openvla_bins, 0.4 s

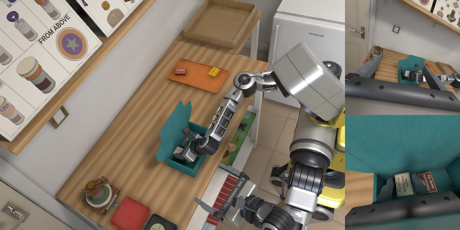R 35 153 1323, -50 18 84, 49 -75 45, 49. L 110 196 854, -68 -32 66, 59 -77 25, 110. Base. Camera 1203, -16 -59 -79

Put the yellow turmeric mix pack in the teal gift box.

154 77 118 128 122 121 114 128 128 128 128 128 128 255 128 128 128
